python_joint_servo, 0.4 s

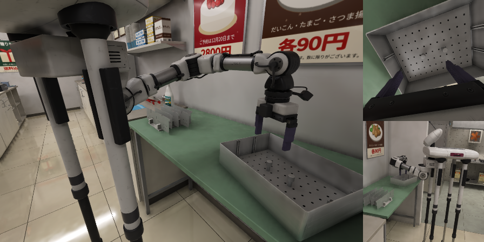R joints 17 106 90 98 -106 -88 -71, 444 -477 138, 0 0 -100, -69 -73 0, 110. Torso joints 632. Base. Camera -109 -502 376, 79 52 -33, 54 -84 -4
arm.servo_j([0.295, 1.852, 1.562, 1.703, -1.846, -1.542, -1.237])
arm.gripper.move(0.110)
torso.move(0.632)
base.move(0.000, 0.000, 0.000)

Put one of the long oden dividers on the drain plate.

arm.servo_j([-0.054, 1.839, 1.490, 1.955, -1.845, -1.552, -0.917])
arm.gripper.move(0.068)
